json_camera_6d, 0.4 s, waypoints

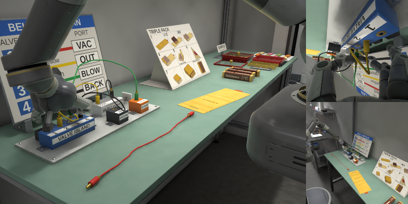R -247 24 875, 5 35 94, -100 -4 7, 6, tips 0 -17 159, 30 94 177, 0 12 161, -30 93 177. Camera 406, 1 -94 -34
{"arm": {"position": [-0.247, 0.024, 0.875], "rotation": [-0.058, 0.937, -0.344, -0.997, -0.037, 0.068], "gripper": 0.006, "thumb": [0.000, -0.017, 0.159], "index": [0.030, 0.094, 0.177], "middle": [0.000, 0.012, 0.161], "ring": [-0.030, 0.093, 0.177]}}

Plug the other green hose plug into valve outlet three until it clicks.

{"arm": {"position": [-0.247, 0.034, 0.878], "rotation": [-0.058, 0.937, -0.344, -0.997, -0.037, 0.067], "gripper": 0.000, "thumb": [0.000, -0.006, 0.152], "index": [0.030, 0.094, 0.177], "middle": [0.000, -0.005, 0.150], "ring": [-0.030, 0.093, 0.177]}}
